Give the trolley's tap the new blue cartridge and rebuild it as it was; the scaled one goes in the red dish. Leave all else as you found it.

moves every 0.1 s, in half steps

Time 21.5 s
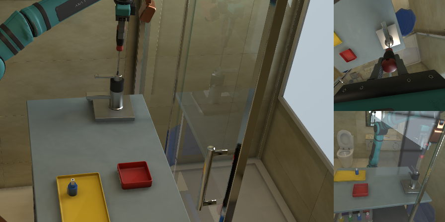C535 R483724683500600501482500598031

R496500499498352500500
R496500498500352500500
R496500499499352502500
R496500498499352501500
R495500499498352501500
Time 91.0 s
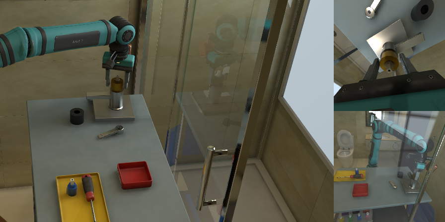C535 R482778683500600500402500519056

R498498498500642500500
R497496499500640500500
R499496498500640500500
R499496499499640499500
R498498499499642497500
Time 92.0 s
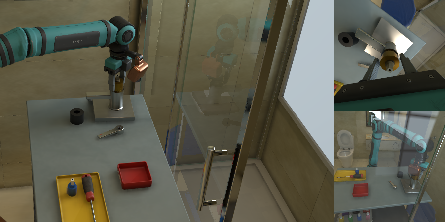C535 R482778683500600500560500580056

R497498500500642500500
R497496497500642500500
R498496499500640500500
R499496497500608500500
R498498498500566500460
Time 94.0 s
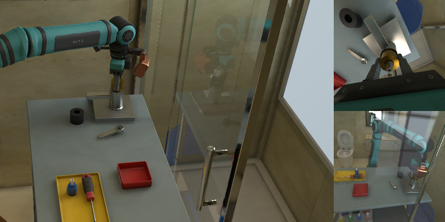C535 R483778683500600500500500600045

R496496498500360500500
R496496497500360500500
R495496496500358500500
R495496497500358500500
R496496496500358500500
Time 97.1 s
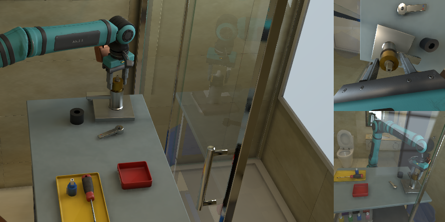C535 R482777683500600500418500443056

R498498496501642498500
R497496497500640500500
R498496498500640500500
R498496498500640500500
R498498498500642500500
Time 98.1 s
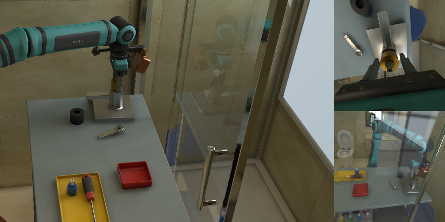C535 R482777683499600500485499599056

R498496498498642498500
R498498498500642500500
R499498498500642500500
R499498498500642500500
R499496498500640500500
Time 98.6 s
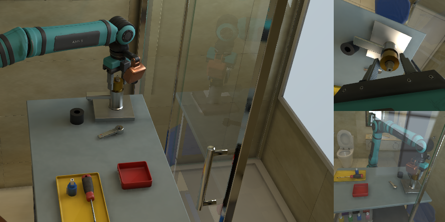C535 R482778683500600500576500565056

R497496497500640500500
R496496498500638500500
R497498497500606500500
R498498498500562500460
R498498498500524500460
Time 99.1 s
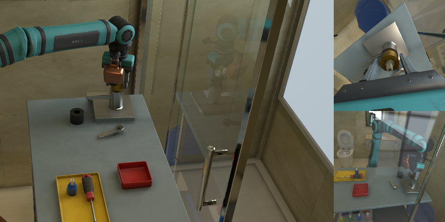C535 R482778683500600500599500485056

R498496498500506500460
hold
hold
hold
hold
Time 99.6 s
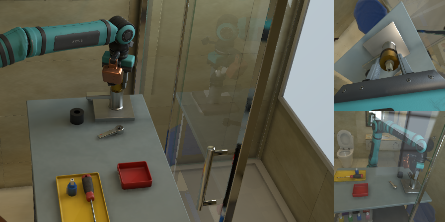C535 R482777683500600500599500483045

R498498498500500500490
R498498498500496500490
R498498498500462500490
R498498498500420500500
R498498498500382500500
R498498498500366500500
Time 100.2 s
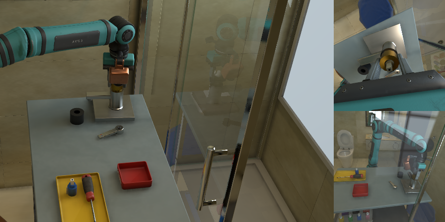C535 R482777683500600500598500518045

R496498497500360500500
R496498499500358500500
R497498498500358500500
R496498499500358500500
R496498498500358500500
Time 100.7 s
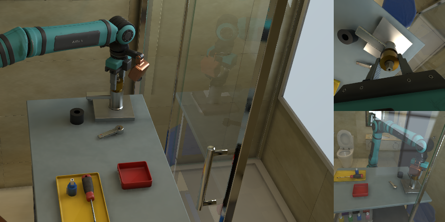C535 R483777683500600500538500593045

R497498497500358500500
R495498497500358500500
R496498498500358500500
R497498497500358500500
R495498496500358500500
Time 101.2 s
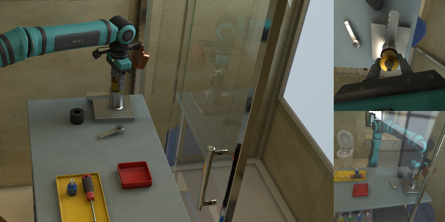C535 R483777683500600500441500581045

R495498496500358500500
R496498496500358500500
R495498496500358500500
R497498497500358500500
R497498496500358500500
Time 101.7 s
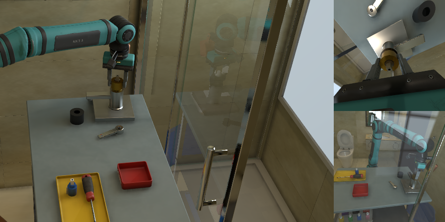C535 R482777683500600500400500493045

R496498496500360500500
R497498495500360500500
R497498496500358500500
R498498496500358500500
R497498497500358500500
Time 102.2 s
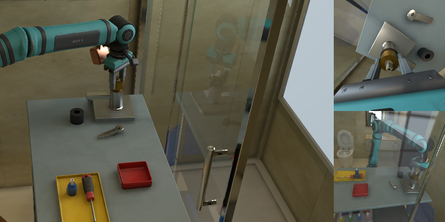C535 R482777683500600500453500412045

R498498496500386500500
R499498496500430500500
hold
hold
hold
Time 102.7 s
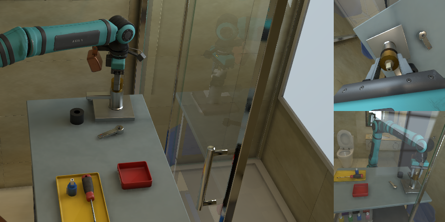C535 R482777683500600500502500400045

hold
R498498498502500500511
hold
hold
R498496498
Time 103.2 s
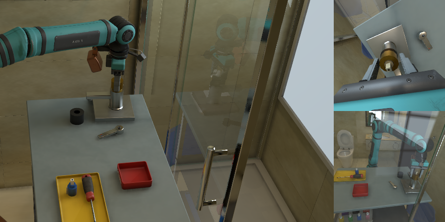C535 R482777683500600501503501400056

R498496498500512500500
R498496498500550500500
R498498498500592500500
R498498498500624500500
R498498498500638500500
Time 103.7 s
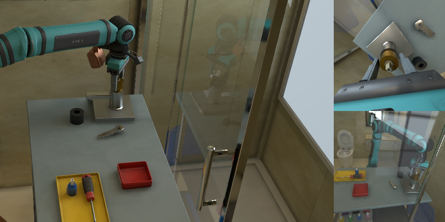C535 R482777683500600500463500407056

R497496499500640500500
R499496498500642500500
R497496497500640500500
R499498497500642500500
R499496497500642500500
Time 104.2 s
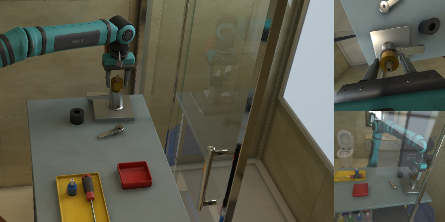C535 R482777683500600500402500482056

R498496498500642500500
R498496498500640498500
R498496499500640498500
R497498499499640498500
R497498500500642500500
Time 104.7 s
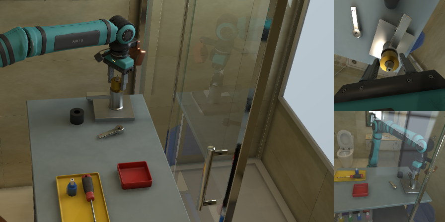C535 R482777683500600500433500574056

R497498497500642500500
R498496496500642500500
R499496497501640498500
R498496498500640498500
R498498498500640500500
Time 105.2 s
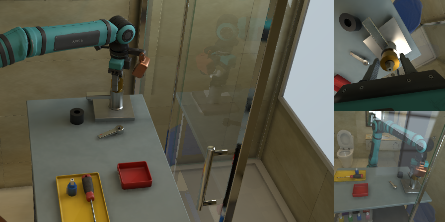C535 R482777683500600500527500596056

R498498499500642500500
R497498499500642500500
R499498498500642500500
R498496499500640500500
R499496497500636500500
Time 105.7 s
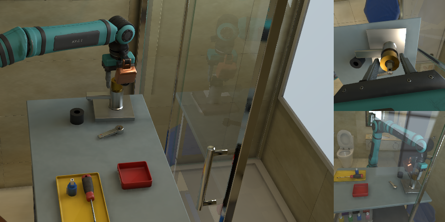C535 R482777683500600500596500527056

R499496498500600500500
R498498498500558500460
R498498498500522500460
R498498498500506500460
R498498498500500500490
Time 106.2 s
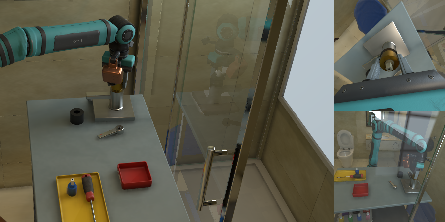C535 R482777683501600500598500483045

R498498498500494500490
R498498498500458500490
R498498498500414500500
R498498498500380500500
R496498498500364500500
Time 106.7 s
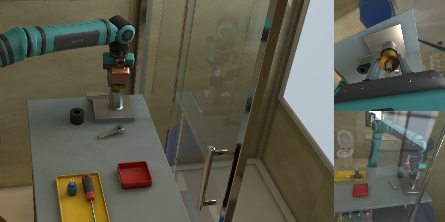C535 R482777683500600500598500520045

R496498499500360500500
R496498498500360500500
R497498498500360500500
R496498499500358500500
R496498498500358500500
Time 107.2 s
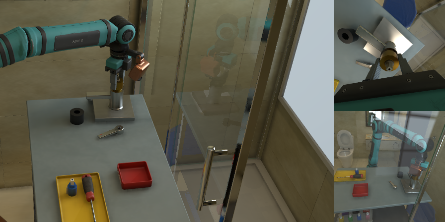C535 R483777683500600500536500593045

R495498498500358500500
R495498497500358500500
R496498498500358500500
R495498497500360500500
R495498496500360500500
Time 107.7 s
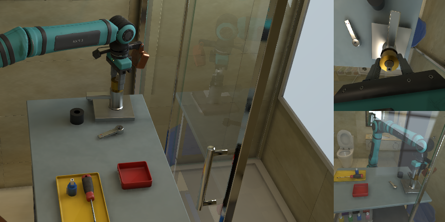C535 R483777683500600500439500580045

R495498496500360500500
R496498495500358500500
R495498496500358500500
R497498497500358500500
R498498496500358500500
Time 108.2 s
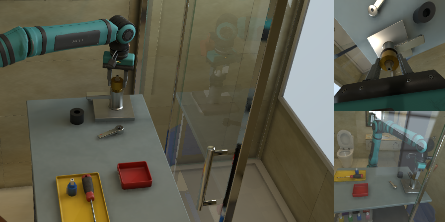C535 R482777683500600500400500491045

R496498496500358500500
R497498495500358500500
R497498496500360500500
R498498496500360500500
R498498497500360500500
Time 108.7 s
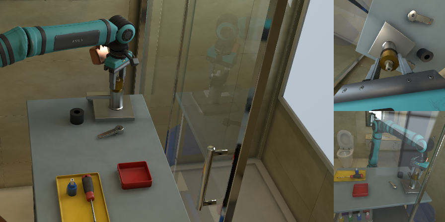C535 R482777683500600500455500411045

R498496496500390500500
R499496498500434500500
R498494498
R498490498
hold
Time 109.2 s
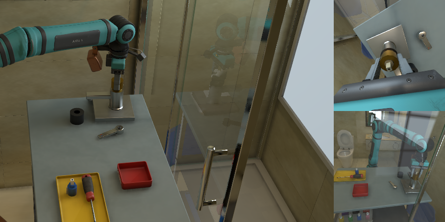C535 R482777683500600500502500400045

hold
R498494498
hold
hold
R498468498
R498440498
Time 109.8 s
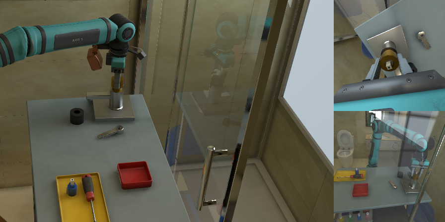C535 R482774683500600500502500400045

R498420498
R498422498
R498444498
hold
hold
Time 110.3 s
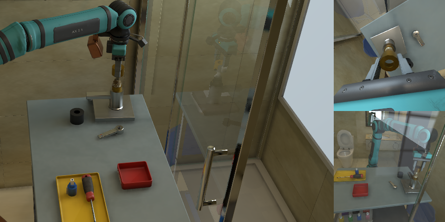C535 R482762683500600500502500400045

hold
hold
R478484496500514500500
R456474493500532500500
R414484489500564500500
R383510485502588500500
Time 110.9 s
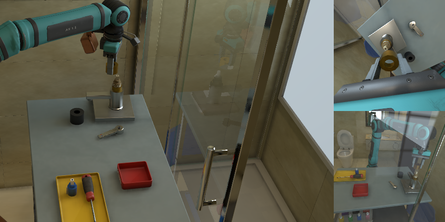C535 R474760682500600500480500402045

R365542484502602502500
R361564485502604501500
R371584486501598502500
R379598485501592502500
R388608486501586502500
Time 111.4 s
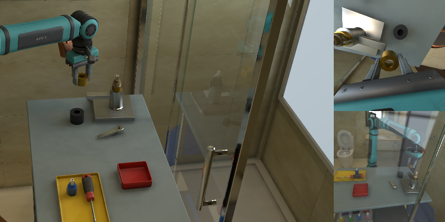C535 R447776679500600500421500438045

R394614486501580501500
R406610489502572501500
R420602489502562501500
R445588493502542501500
R466572494502524501500
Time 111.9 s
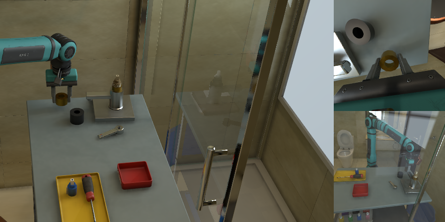C535 R431798677500600501402500479045

R484552496
R495534497
hold
R498504498
hold
hold
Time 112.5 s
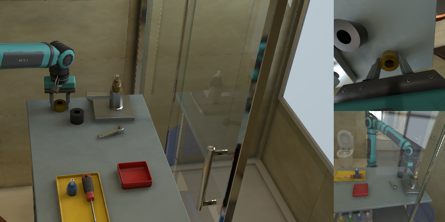C535 R430804677500600502402500481045

R498500498500500500515
hold
hold
hold
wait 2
R498470500
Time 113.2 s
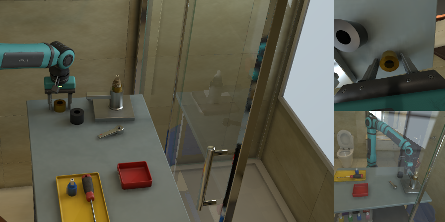C535 R430805677499600502402500481060

R502440500502504498500
R520410504512522500500
R545396508526546501500
R575392514541572498500
R597394518551592494472
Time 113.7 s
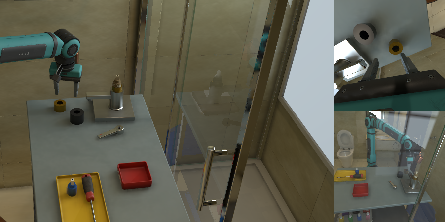C535 R438786679502599517400501509060

R610400520556602485500
R618410518557604477500
R617422513551600469500
R612432509545596464500
R603442504537588462500
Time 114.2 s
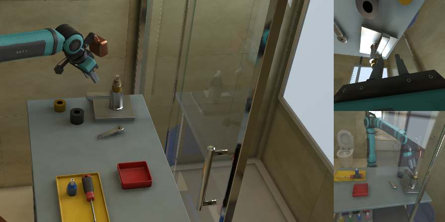C535 R462770682539585536431501573032

R592450502530580462500
R584456502524574462500
R575462502517566463500
R568466499514560464500
R550474498507544471500
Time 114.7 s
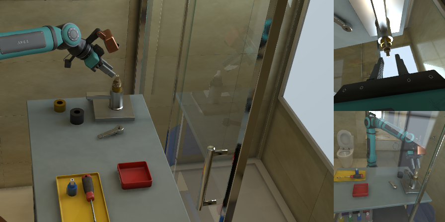C535 R479762682572567519474500597032

R528482498
hold
R500494498501504496500
hold
hold
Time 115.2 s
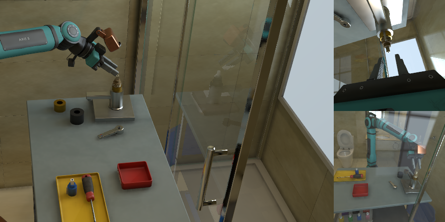C535 R481761683577562514482500598032

hold
R504512499
R510526500
R514536501
R512534500
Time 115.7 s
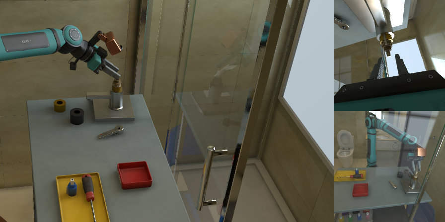C535 R483765683577562514482500598032

R506522499
hold
hold
hold
R498498500500500500468
hold
